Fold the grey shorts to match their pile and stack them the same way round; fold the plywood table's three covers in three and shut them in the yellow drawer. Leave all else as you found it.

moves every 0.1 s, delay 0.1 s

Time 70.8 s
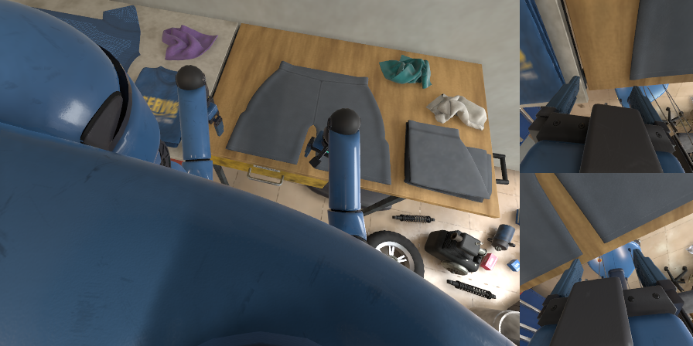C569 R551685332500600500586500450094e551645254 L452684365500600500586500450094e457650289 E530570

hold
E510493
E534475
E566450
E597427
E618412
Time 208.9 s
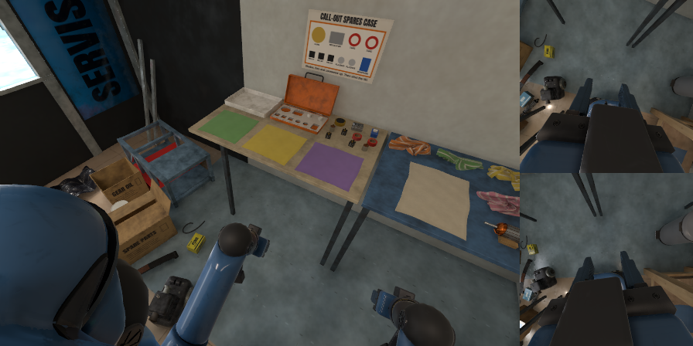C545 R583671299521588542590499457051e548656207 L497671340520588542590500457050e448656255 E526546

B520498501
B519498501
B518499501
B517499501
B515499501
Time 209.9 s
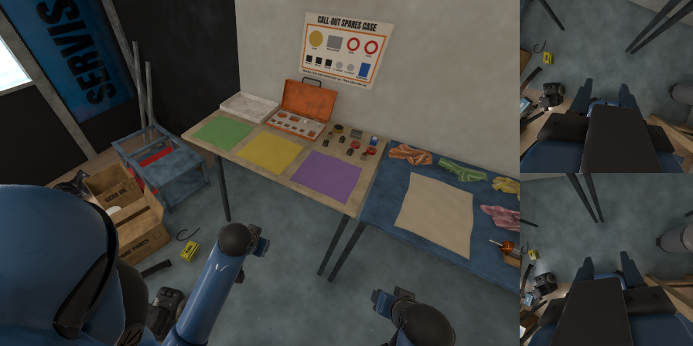C545 R583671299521588542590499457051e548656207 L497671340520588542590500457050e448656255 E526546

B507499500
B505499500
B503500500
B502500500
hold
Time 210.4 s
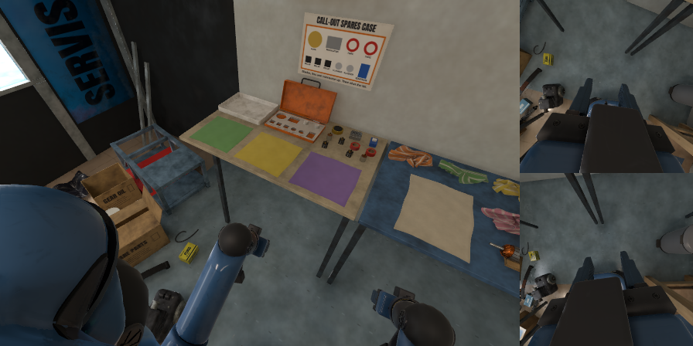C545 R582671299521588542590499457051e548656207 L497671340520588542590500457050e448656255 E526546

hold
hold
E491502
E468510
E438521
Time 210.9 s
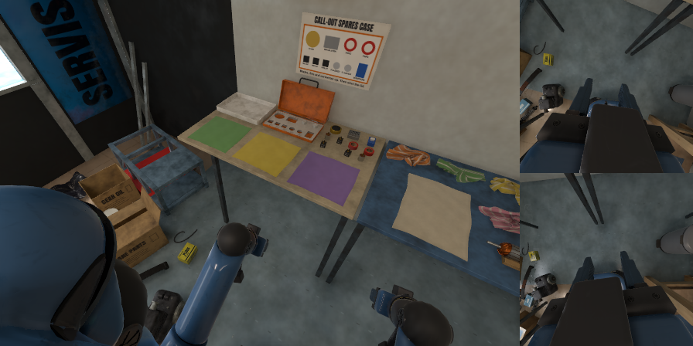C546 R581671301520588543591499459051e549656208 L495671340519588543591500459050e448656254 E525546

E416528
E413529
E433522
hold
hold
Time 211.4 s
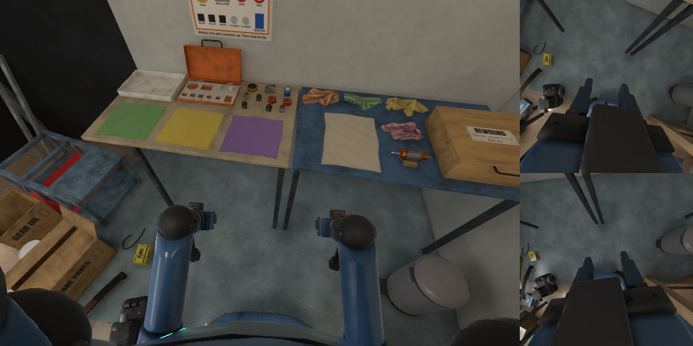C553 R548669329502588547600499497051e554654231 L453669332501588547600500497050e443654234 E502554

hold
hold
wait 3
B501500500
B504501499
B508503499
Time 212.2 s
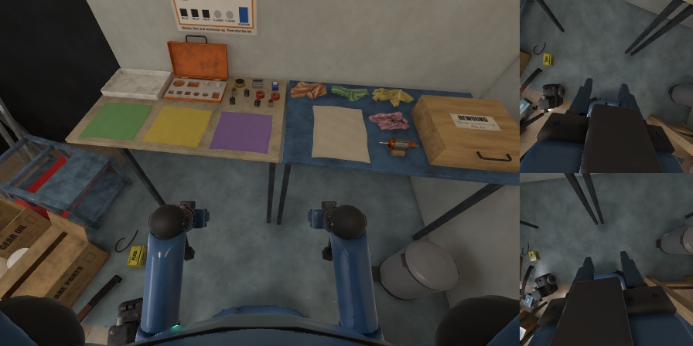C554 R545668331500588547600499500051e554653234 L450668331500588547600500500050e443653233 E500554

B512505498
B515507497
B519508497
B523509496
B526511495
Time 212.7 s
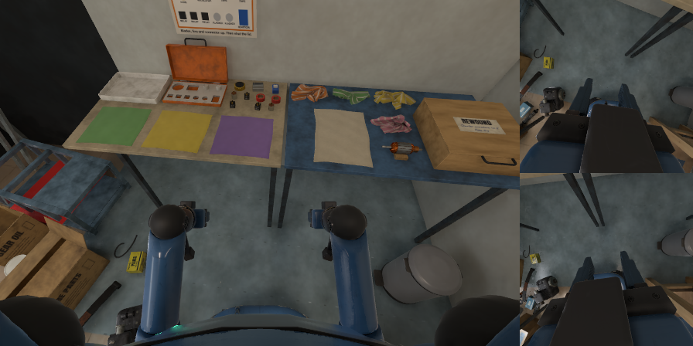C554 R545668331500588547600499500051e554653233 L450668331500588547600500500050e443653233 E500554

B529512495
B532513495
B535514494
B537516494
B539516494
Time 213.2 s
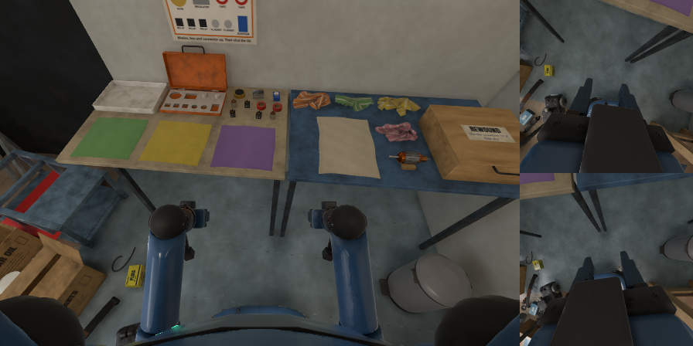C554 R545668331500588547600499500051e555653231 L450668331500588547600500500050e444653231 E500554

B541516493
B542517492
B542518493
B543518493
B544518492
